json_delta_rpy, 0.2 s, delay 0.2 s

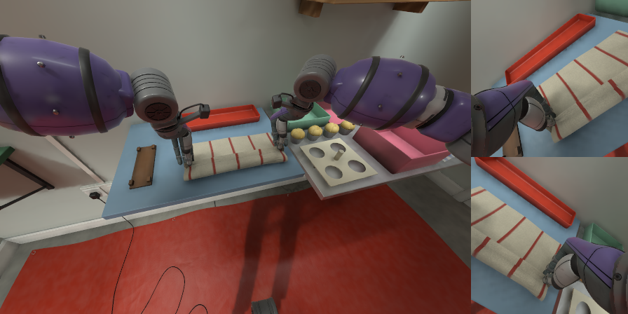R 518 -235 48, -31 0 -95, 95 0 -31, 0, tips 14 40 124, 20 51 126, 3 48 125, -12 48 122. L 515 46 49, -31 0 -95, -95 0 31, 0, tips 14 -41 124, 20 -52 126, 3 -49 125, -13 -48 122. Base. Camera 191 -18 400, 65 -15 -75, -23 -97 0

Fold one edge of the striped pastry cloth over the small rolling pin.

{"right": {"position": {"x": 2.8, "y": -0.5, "z": 0.0}, "grip": 0.28, "thumb": {"thumb_x": 0.3, "thumb_y": -5.9, "thumb_z": -0.5}, "index": {"index_x": 1.2, "index_y": 10.2, "index_z": -0.2}, "middle": {"middle_x": 0.8, "middle_y": 0.6, "middle_z": -1.4}, "ring": {"ring_x": 0.4, "ring_y": 1.9, "ring_z": -0.5}}, "left": {"position": {"x": 2.7, "y": -0.7, "z": -0.3}, "grip": 0.27, "thumb": {"thumb_x": 0.3, "thumb_y": 5.0, "thumb_z": -0.1}, "index": {"index_x": 0.9, "index_y": -3.9, "index_z": -1.6}, "middle": {"middle_x": 0.6, "middle_y": -6.1, "middle_z": 0.0}, "ring": {"ring_x": 0.5, "ring_y": -3.6, "ring_z": 0.4}}}
